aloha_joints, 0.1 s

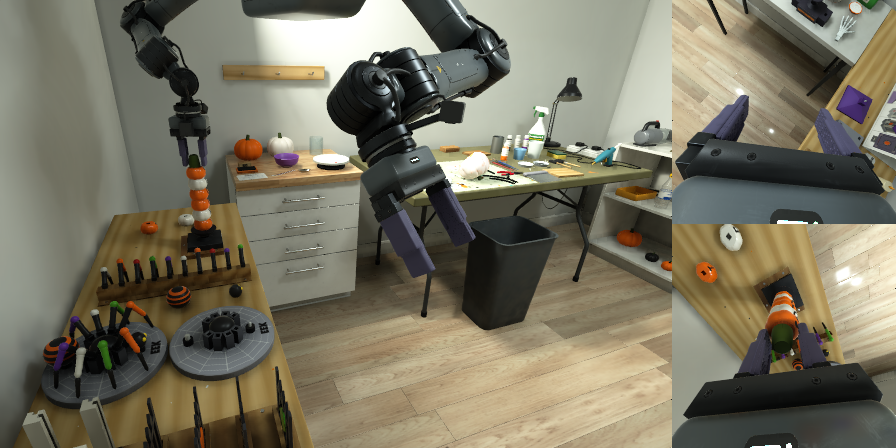R joints 49 47 -97 124 -73 -43 107, 231 -190 1011, 0 0 -100, -81 58 0, 39. L joints -35 32 27 113 -11 -89 -79, 236 631 1086, -9 64 -77, 99 14 0, 94. Torso joints 766. Base. Camera 592 852 1297, -59 -69 -42, -77 64 2
[-0.613, 0.552, 0.478, 1.980, -0.196, -1.555, -1.379, 1.00, 0.860, 0.822, -1.689, 2.162, -1.267, -0.753, 1.870, 0.42, 0.766, 0.000, 0.000, 0.000]

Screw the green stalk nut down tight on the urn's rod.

[-0.613, 0.550, 0.481, 1.982, -0.197, -1.556, -1.381, 1.00, 0.903, 0.817, -1.741, 2.167, -1.241, -0.743, 1.409, 0.42, 0.766, 0.000, 0.000, 0.000]
